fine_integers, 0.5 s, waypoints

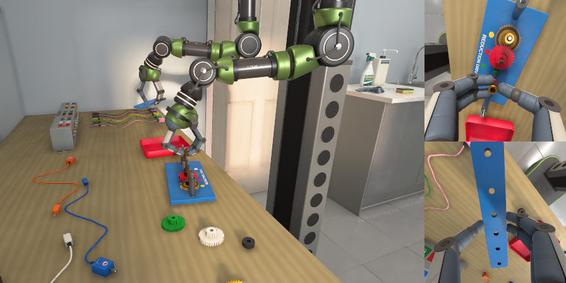R 424 -368 145, -2 1 -100, -77 64 2, 33, tips 0 -26 145, 12 25 146, -12 25 146. L 427 123 77, -9 0 -100, 100 2 -9, 5, tips 0 12 129, 12 -11 130, -12 -10 130. Base. Camera 649 807 374, -38 -86 -33, -92 40 2
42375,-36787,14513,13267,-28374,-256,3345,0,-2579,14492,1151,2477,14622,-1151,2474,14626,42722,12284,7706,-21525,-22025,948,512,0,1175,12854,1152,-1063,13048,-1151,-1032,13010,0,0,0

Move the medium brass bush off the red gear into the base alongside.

42388,-36772,14557,13267,-28373,-261,1835,0,-572,13790,1152,810,14089,-1151,857,14130,42609,12259,6027,-21195,-21601,889,0,0,946,12704,1152,-844,12926,-1151,-892,12915,-10,4,-1
